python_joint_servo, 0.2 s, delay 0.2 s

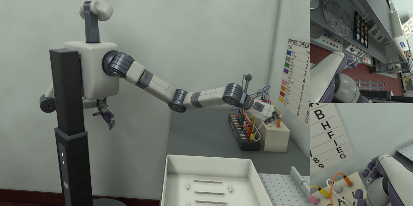R joints 51 23 77 85 -3 -73 14, 463 -775 171, 77 3 -63, 3 -100 -2, 17, tips 17 24 107, 17 69 108, 7 43 74, -10 40 66, -22 39 60. L joints -35 16 -11 125 79 -93 18, 98 27 15, -83 -56 -3, -51 73 46, 96, tips 15 12 123, 21 -106 124, 4 -106 125, -13 -107 122, -28 -104 102. Torso joints 769. Base. Camera -656 -1246 591, 64 70 -31, 74 -67 1
right.servo_j([0.889, 0.395, 1.335, 1.483, -0.050, -1.271, 0.238])
right.gripper.move(0.017)
right.move_thumb(0.017, 0.024, 0.107)
right.move_index(0.017, 0.069, 0.108)
right.move_middle(0.007, 0.043, 0.074)
right.move_ring(-0.010, 0.040, 0.066)
right.move_little(-0.022, 0.039, 0.060)
left.servo_j([-0.603, 0.282, -0.200, 2.181, 1.374, -1.619, 0.312])
left.gripper.move(0.096)
left.move_thumb(0.015, 0.012, 0.123)
left.move_index(0.021, -0.106, 0.124)
left.move_middle(0.004, -0.106, 0.125)
left.move_ring(-0.013, -0.107, 0.122)
left.move_little(-0.028, -0.104, 0.102)
torso.move(0.769)
base.move(0.000, 0.000, 0.000)

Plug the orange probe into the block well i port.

right.servo_j([0.835, 0.336, 1.404, 1.872, 0.002, -1.597, 0.186])
right.gripper.move(0.018)
right.move_thumb(0.016, 0.024, 0.107)
right.move_ring(-0.010, 0.040, 0.065)
right.move_little(-0.021, 0.039, 0.060)
left.servo_j([-0.603, 0.282, -0.200, 2.180, 1.373, -1.619, 0.310])
